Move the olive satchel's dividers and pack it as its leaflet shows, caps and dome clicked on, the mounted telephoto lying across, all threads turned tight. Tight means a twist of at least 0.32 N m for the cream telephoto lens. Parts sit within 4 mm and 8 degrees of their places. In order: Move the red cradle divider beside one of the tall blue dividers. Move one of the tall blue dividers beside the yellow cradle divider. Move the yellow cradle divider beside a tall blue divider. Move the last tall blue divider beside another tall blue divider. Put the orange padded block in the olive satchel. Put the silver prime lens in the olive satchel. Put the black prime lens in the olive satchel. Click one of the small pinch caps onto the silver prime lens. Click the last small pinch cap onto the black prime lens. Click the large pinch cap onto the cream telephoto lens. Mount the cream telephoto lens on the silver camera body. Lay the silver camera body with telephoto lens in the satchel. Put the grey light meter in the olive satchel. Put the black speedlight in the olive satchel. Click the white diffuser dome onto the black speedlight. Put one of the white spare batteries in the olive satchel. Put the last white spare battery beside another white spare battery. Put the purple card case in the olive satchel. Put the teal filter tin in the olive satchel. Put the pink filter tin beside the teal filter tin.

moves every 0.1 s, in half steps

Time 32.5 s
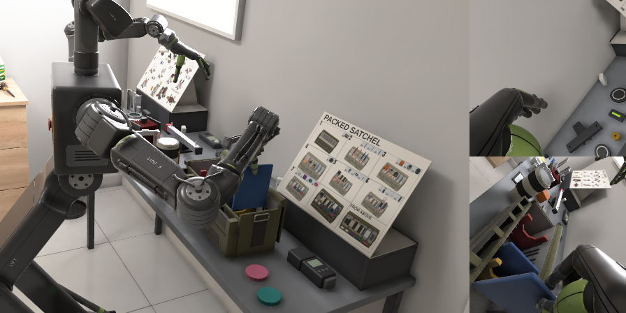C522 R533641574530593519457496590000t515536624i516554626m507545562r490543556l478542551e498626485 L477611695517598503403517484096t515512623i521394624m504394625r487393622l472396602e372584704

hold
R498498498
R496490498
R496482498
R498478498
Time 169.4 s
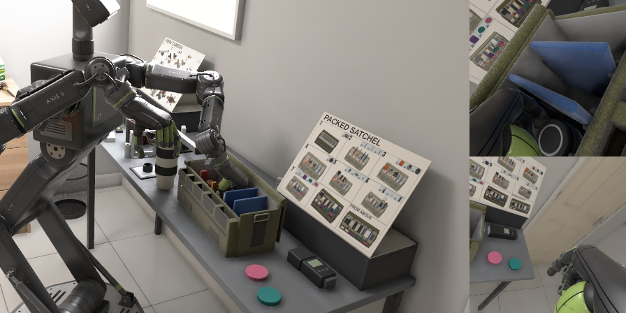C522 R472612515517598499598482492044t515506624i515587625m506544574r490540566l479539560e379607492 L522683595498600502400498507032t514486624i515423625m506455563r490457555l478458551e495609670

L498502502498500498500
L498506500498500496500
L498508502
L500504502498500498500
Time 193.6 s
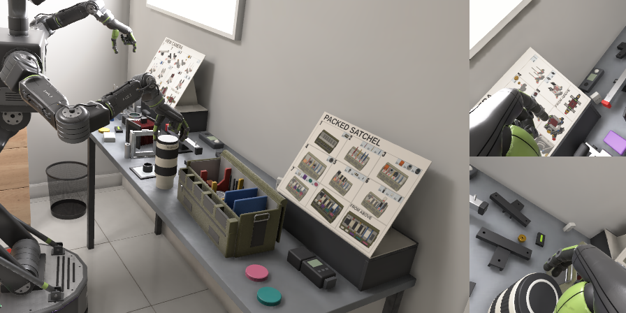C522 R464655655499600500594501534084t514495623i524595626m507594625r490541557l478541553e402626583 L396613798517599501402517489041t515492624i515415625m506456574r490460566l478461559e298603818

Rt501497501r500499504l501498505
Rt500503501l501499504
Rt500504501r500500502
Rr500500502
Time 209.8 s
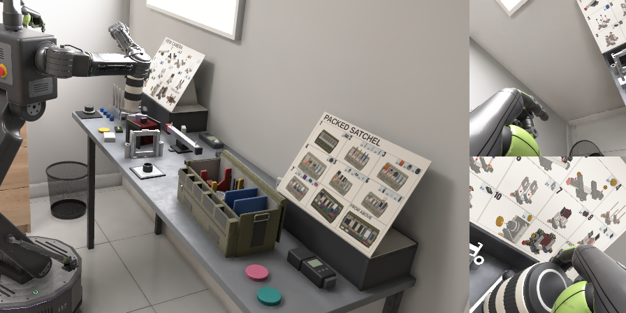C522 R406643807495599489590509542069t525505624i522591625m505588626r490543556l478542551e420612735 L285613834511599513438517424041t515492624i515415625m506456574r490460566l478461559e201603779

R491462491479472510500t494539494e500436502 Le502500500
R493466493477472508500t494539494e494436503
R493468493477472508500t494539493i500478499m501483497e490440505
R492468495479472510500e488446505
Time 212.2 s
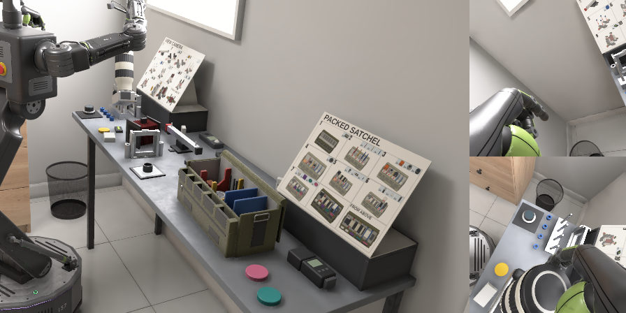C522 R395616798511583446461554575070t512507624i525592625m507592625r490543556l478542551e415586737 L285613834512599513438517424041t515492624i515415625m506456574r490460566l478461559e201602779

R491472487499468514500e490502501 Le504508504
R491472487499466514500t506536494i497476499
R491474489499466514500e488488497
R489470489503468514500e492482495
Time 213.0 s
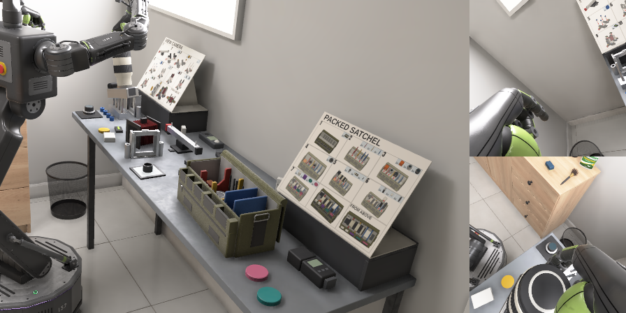C522 R392608795515591462419533549070t513506624i524592625m506591625r490543556l478542551e416585736 L285613834512598513438517424041t515492624i515415625m506456574r490460566l478461559e200602779

R491472487513470513500e503506490 Le504508504
R493472487515470513500e503506488
R493474487515470515500e503506488
R493470487515470515500e503504490
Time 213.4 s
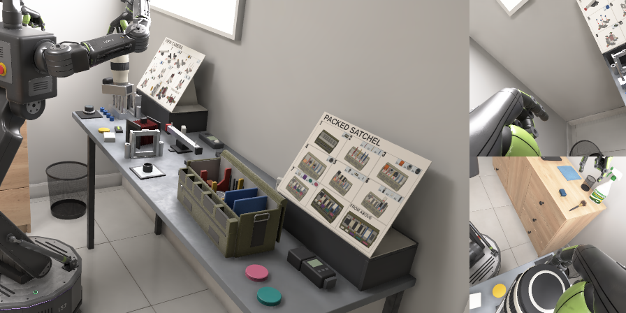C522 R390605793511597477407519532070t515506624i524591625m506591626r490543556l478542551e418587734 L285613834512598512438517424041t515492624i515415625m506456574r490460566l478461559e201603779

R493472487513472515500e501506492
R495472488515470515500e501506494
R495474488515470513500e501506494
R495472486515470515500e501496488
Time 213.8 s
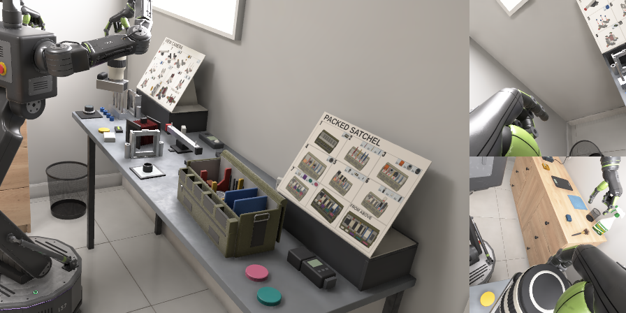C522 R389601792506599489401507515070t516506625i524591626m506590626r490543556l478542551e419588733 L285613834512598512438517424041t515492624i515415625m506456574r490460566l478461559e201602779

R495474488515472515500e499492488
R497480492509482509500
hold
hold
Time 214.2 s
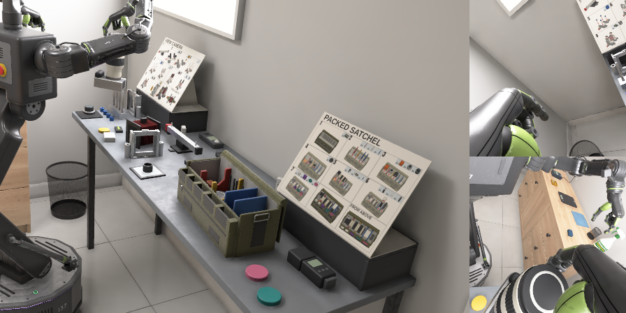C522 R388599791500600496400501502070t517505625i524591626m506589626r490543556l478542551e420587732 L285613834512598513438517424041t515492624i515415625m506456574r490460566l478461559e201603780

Rt501538493m500481496
hold
R499490494502500502500
hold
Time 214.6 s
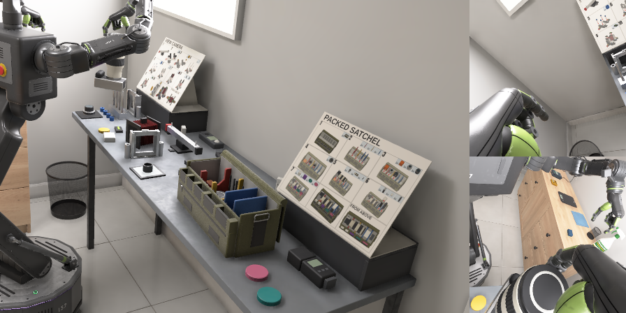C522 R388599791500600496400500502070t516505624i524590626m506589626r490543556l478542551e420587732 L285613834512598512438517424041t515492624i515415625m506456574r490460566l478461559e201603780

R501488494502500502500
hold
R500490496
hold
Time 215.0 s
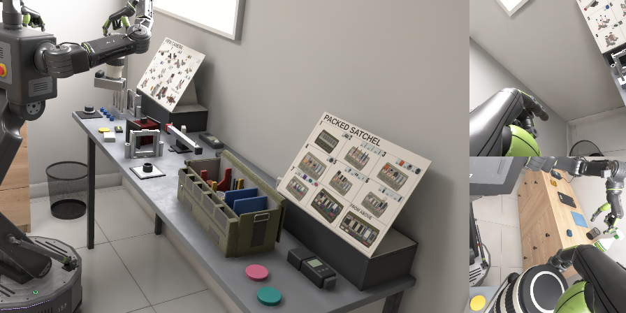C522 R388599791500600497400500502070t516505624i524590626m506589626r490543556l478542551e420587732 L285613834512598512438517424041t515492624i515415625m506456574r490460566l478461559e201603780

R500490496502500502500
hold
hold
hold
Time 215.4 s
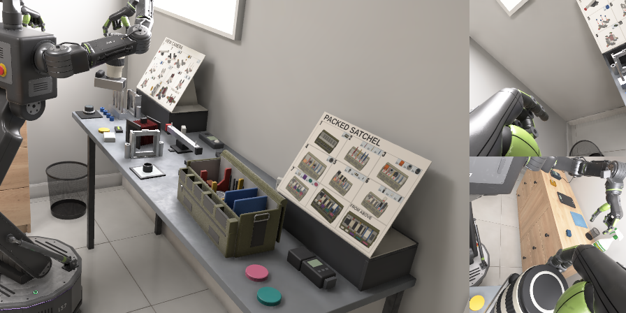C522 R388599791500600497400500502070t516505624i524590626m506589626r490543556l478542551e420587732 L285613834512598512438517424041t515492624i515415625m506456574r490460566l478461559e201603780

hold
Rt500538493i498478498
hold
hold
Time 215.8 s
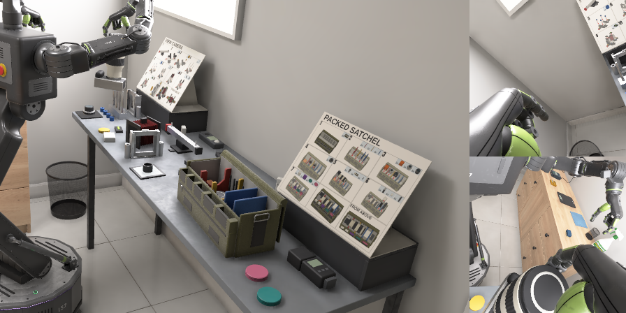C522 R388599791500600497400500502070t515505624i524590626m506589626r490543556l478542551e420587732 L285613834512598512438517424041t515492624i515415625m506456574r490460566l478461559e201603780

hold
hold
hold
hold
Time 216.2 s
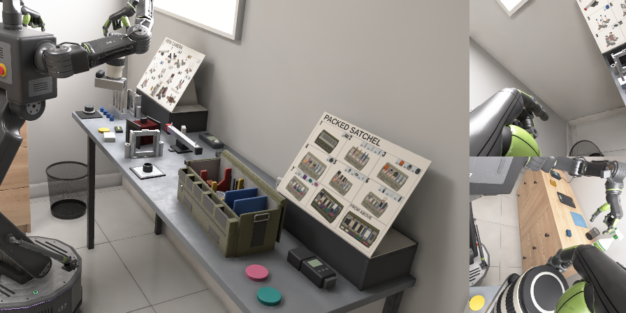C522 R388599791500600497400500502069t514505624i524590625m506589626r490543556l478542551e420587732 L285613834512598512438517424041t515492624i515415625m506456574r490460566l478461559e201603780

hold
hold
Rt503539493i498480499
B500499499
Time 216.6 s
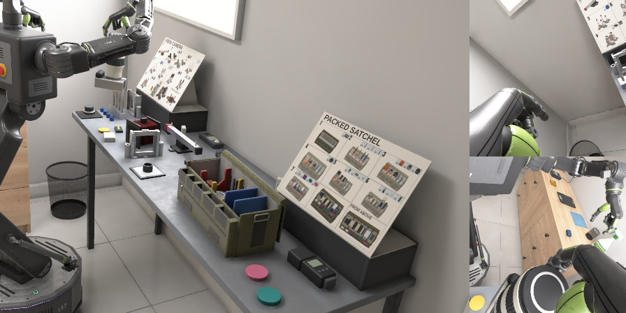C522 R388599791500600497400500502070t514505624i524590626m506589626r490543556l478542551e420587732 L285613834512598512438517424041t515492624i515415625m506456574r490460566l478461559e201603780

B497492491
R501490494 B493480478
B488467464
B484456452
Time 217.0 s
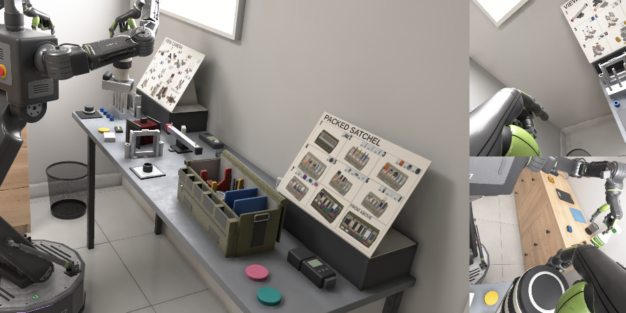C522 R401599778499600497400500509070t514505624i523590626m506589626r490543556l478542551e428587718 L302614828514598511432517429041t515492624i515415625m506456574r490460566l478461559e212603780

B480448443
B478444438
Rt505539494i499479499 B477444437
B478447440
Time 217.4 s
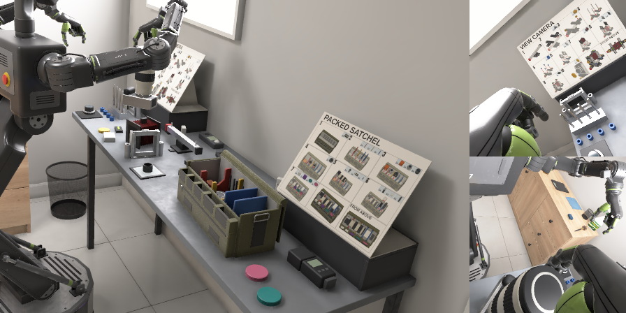C522 R431599737499600498404499528069t515505624i524590626m506589626r490543556l478542551e444587677 L343613805515599509420517443041t515492624i515415625m506456574r490460566l478461559e243603776

B481452446
B485460455
B490472468
B495485483
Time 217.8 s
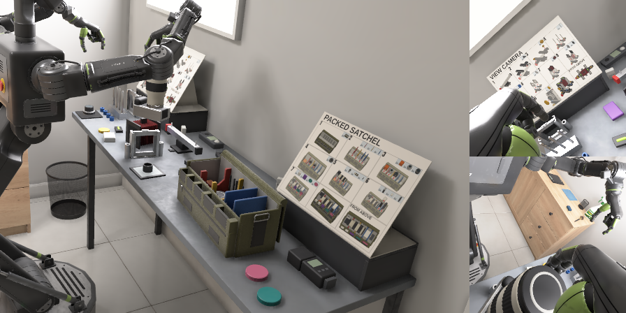C522 R445599708498600498408499539069t517504625i524589626m507588625r490543556l478542551e451587645 L366612786515599508413517453041t515492624i515415625m506456574r490460566l478461559e265603770

Rt501540493m499483497 B498492492
B500488488
B502476475
B502463461
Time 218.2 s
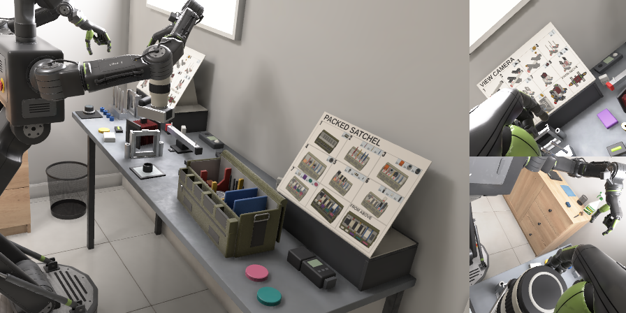C522 R449599701499600497410500544069t514505624i524590626m505589625r490543556l478542551e454587634 L375614783517598505411518457041t515492624i515415625m506456574r490460566l478461559e275603768

B501452450
B500445442
B501441438
B501441438
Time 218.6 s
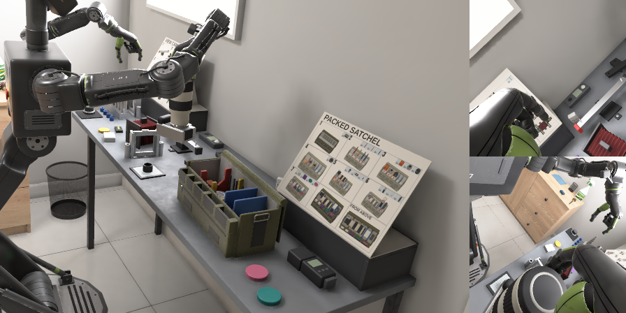C522 R471600663497600499418499557069t514505624i524590626m505589626r490543556l478542551e464588596 L410613755517599504406517472041t515492624i515415625m506456574r490460566l478461559e309603759

B500445442
B500451449
B501460458
B501471469
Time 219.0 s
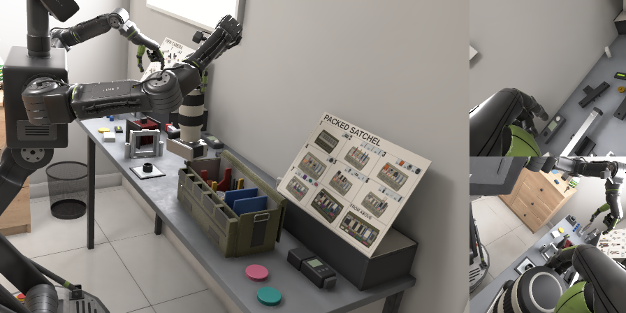C522 R484599622498600499429499570069t515504624i525590626m505588625r490543556l478542551e466587560 L439613723517599501402517488041t515492624i515415625m506456574r490460566l478461559e338603745

B501485483
R491490509498500500500
R489488513
hold
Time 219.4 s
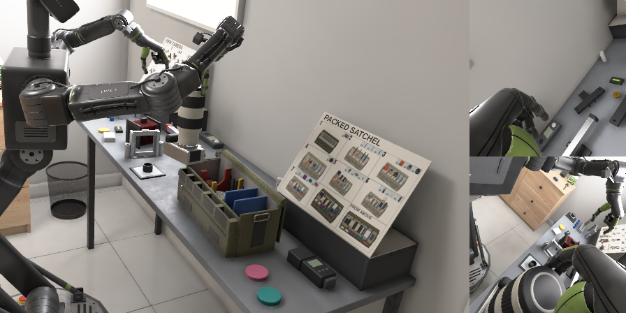C522 R484599620498600498430500571069t515505624i525590626m505588626r490543556l478542551e466587554 L441613722517598500402517489041t515492624i515415625m506456574r490460566l478461559e343603742

hold
hold
hold
hold
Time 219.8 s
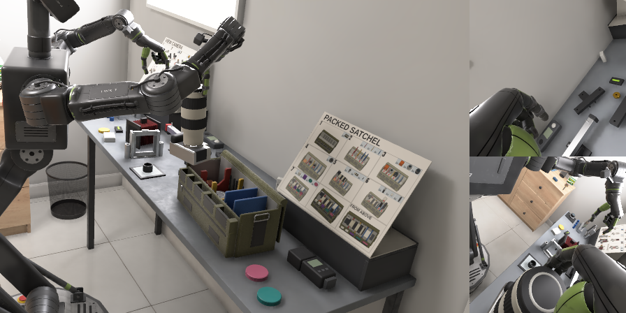C522 R485599618498600498430499571069t515504624i524590626m505588626r490543556l478542551e466587554 L442613721517599501402517490041t515492624i515415625m506456574r490460566l478461559e344603742

hold
hold
hold
hold
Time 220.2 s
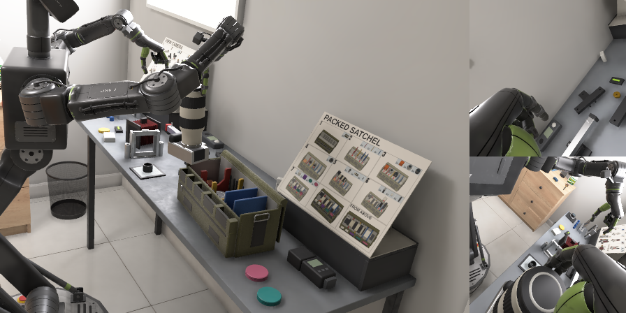C522 R484599619498600498430500571069t515505624i525590626m505588626r490543556l478542551e466587554 L441613722517598500402517489041t515492624i515415625m506456574r490460566l478461559e343603742

Ri497479499m501483497
hold
hold
hold
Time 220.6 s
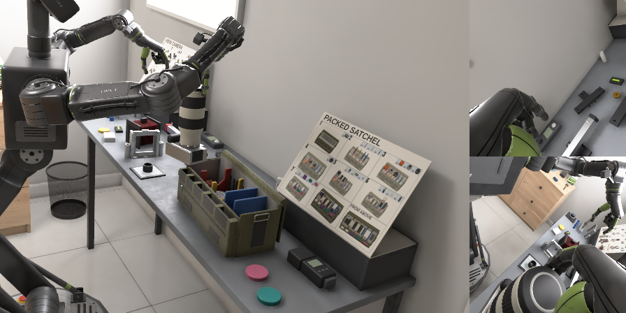C522 R484599619498600498430500571069t515505624i524590626m506589626r490543556l478542551e466587554 L441613721517598500402517490041t515492624i515415625m506456574r490460566l478461559e343603742

hold
hold
hold
hold
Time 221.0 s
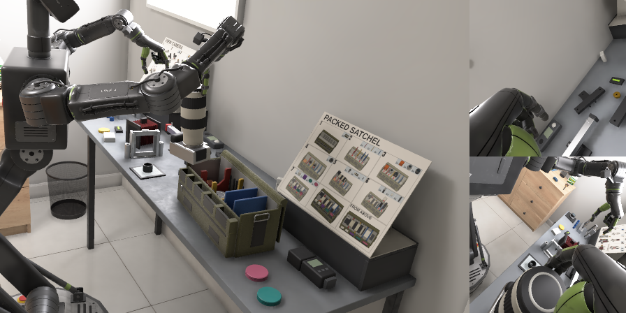C522 R485599619498600498430500571069t515505624i524590626m506589626r490543556l478542551e466587554 L441613721517598500402517489041t515492624i515415625m506456574r490460566l478461559e343603742

hold
hold
R496490496
hold
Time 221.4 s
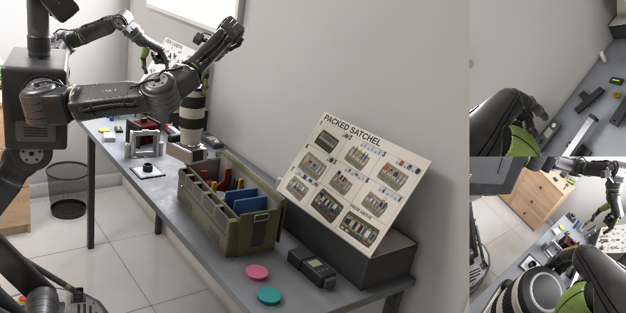C522 R484599619498600498430500571069t515505624i524590626m506589626r490543556l478542551e466587554 L441613721517598500402517490041t515492624i515415625m506456574r490460566l478461559e343603742

hold
hold
hold
hold
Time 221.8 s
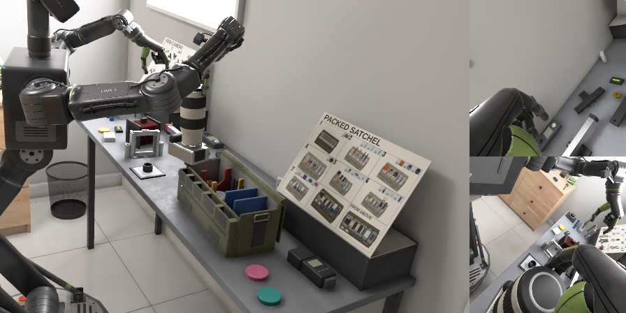C522 R485599619498600498430500571069t515505624i524590626m506589626r490543556l478542551e466587554 L441613721517598500402517489041t515492624i515415625m506456574r490460566l478461559e343603742

Lt500501500i501497500m500500503r500500501
Lt500507501i502491501m499497520r500504510l500500502
Lt500515500i504487500m498475542r498491538l501501523
Lt500517499i505483499m498451545r497463553l498480545
